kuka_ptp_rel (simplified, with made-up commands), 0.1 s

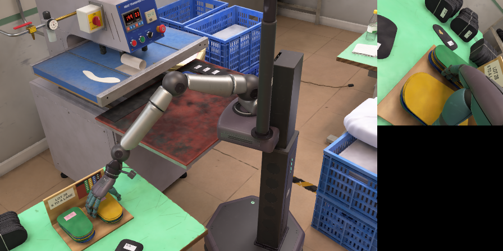R joints -51 72 6 59 35 15 -54, 433 604 54, 1 3 -100, 29 96 4, 96, tips 15 -18 120, 21 111 121, 4 112 122, -13 113 119, -28 110 98. Torso joints 722. Base. Camera -477 1481 1296, 41 -71 -58, -88 -47 -5

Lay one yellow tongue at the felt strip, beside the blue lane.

SET_thumb({thumb_x 0.0, thumb_y 11.1, thumb_z 5.0})
SET_index({index_x 0.1, index_y -10.5, index_z 4.5})
SET_middle({middle_x -0.1, middle_y -12.2, middle_z 3.0})
SET_ring({ring_x 0.0, ring_y -14.0, ring_z 3.0})
SET_little({little_x 0.1, little_y -9.9, little_z 5.7})
